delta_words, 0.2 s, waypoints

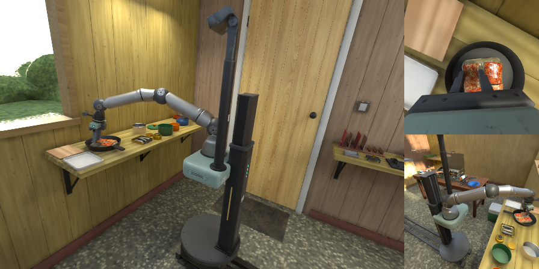R -628 467 1142, -20 98 0, 1 0 100, 33. Base. Camera 523, 2 32 95, 100 -7 0

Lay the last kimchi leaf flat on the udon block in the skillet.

R down 2 close 1
